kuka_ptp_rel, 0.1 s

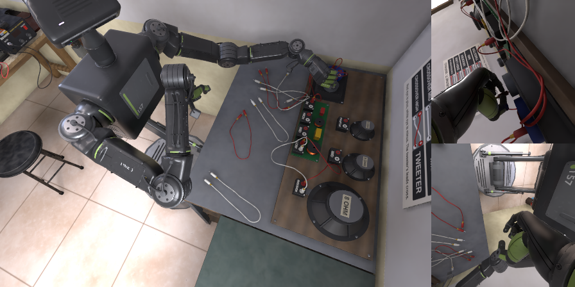R joints 79 12 -56 122 97 -93 -115, 291 85 218, 32 76 -57, -68 -23 -70, 10, tips 17 29 106, 18 65 107, 6 44 74, -10 40 66, -21 39 60. L joints 52 29 -4 41 83 -46 -147, 749 428 78, 92 27 -30, -27 96 5, 0, tips 15 -35 107, 19 -55 107, 7 -45 63, -10 -43 56, -22 -42 51. Torso joints 302. Base. Camera 567 -359 807, -24 40 -88, 93 36 -9

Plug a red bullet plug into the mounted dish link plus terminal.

R: GRIP(10.5)
L: PTP_REL {A1 0.06, A2 -0.04, A3 0.16, A4 -0.42, A5 0.21, A6 -0.05, A7 -0.53}
L: GRIP(0.0)
